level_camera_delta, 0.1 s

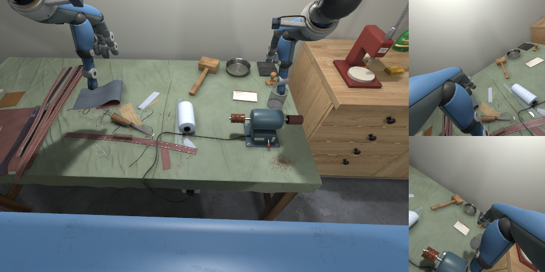R 260 431 629, 0 100 0, 3 0 100, 154, tips 26 -17 196, 37 167 199, 7 168 200, -22 168 194. L -320 363 570, 0 100 0, -3 0 -100, 148, tips 26 17 196, 34 -167 198, 7 -147 199, -22 -157 195. Camera 740, 0 79 61, 100 0 0

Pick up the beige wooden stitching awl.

R500499499500500500500 L500500499500500500463i493500499m503576435r503590435
